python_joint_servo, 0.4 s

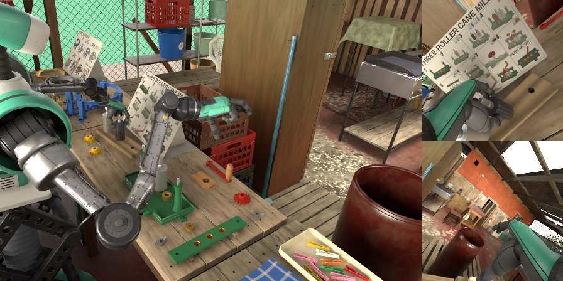R joints 31 55 -10 127 13 -74 47, 554 -332 384, 61 -19 -77, 74 -21 64, 96, tips 15 -12 123, 24 105 124, 6 106 125, -10 40 66, -21 39 60. L joints 10 62 -16 113 43 -60 31, 481 332 100, 1 0 -100, -100 1 -1, 35, tips 16 -23 124, 24 -74 125, 6 -73 125, -10 -40 63, -21 -39 57. Torso joints 308. Base. Camera -82 -997 840, 56 66 -49, 79 -61 8
right.servo_j([0.533, 0.952, -0.174, 2.209, 0.230, -1.292, 0.825])
right.gripper.move(0.096)
right.move_thumb(0.015, -0.012, 0.123)
right.move_index(0.024, 0.105, 0.124)
right.move_middle(0.006, 0.106, 0.125)
right.move_ring(-0.010, 0.040, 0.066)
right.move_little(-0.021, 0.039, 0.060)
left.servo_j([0.168, 1.084, -0.272, 1.969, 0.746, -1.052, 0.546])
left.gripper.move(0.035)
left.move_thumb(0.016, -0.023, 0.124)
left.move_index(0.024, -0.074, 0.125)
left.move_middle(0.006, -0.073, 0.125)
left.move_ring(-0.010, -0.040, 0.063)
left.move_little(-0.021, -0.039, 0.057)
torso.move(0.308)
base.move(0.000, 0.000, 0.000)

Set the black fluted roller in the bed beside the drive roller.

right.servo_j([0.529, 0.955, -0.169, 2.212, 0.233, -1.291, 0.825])
right.move_index(0.024, 0.106, 0.124)
right.move_ring(-0.010, 0.041, 0.066)
right.move_little(-0.021, 0.039, 0.061)
left.servo_j([0.175, 1.102, -0.253, 1.992, 0.770, -1.077, 0.551])
left.gripper.move(0.020)
left.move_thumb(0.020, -0.066, 0.105)
left.move_index(0.022, -0.050, 0.118)
left.move_middle(0.005, -0.050, 0.116)
left.move_ring(-0.010, -0.040, 0.058)
left.move_little(-0.021, -0.040, 0.054)
